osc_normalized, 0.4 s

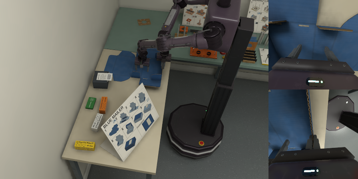R 377 -27 876, -2 14 -99, -99 -14 0, 3. L 534 24 853, 2 -11 -99, 99 13 0, 82. Base. Camera 140 1502 2382, 19 -62 -76, -95 -30 0

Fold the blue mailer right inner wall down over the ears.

[0.000, 0.000, 0.000, 0.000, 0.000, 0.000, 0.99, 0.191, 0.351, 0.082, 0.121, 0.016, 0.002, -0.73, 0.000, 0.000, 0.000]
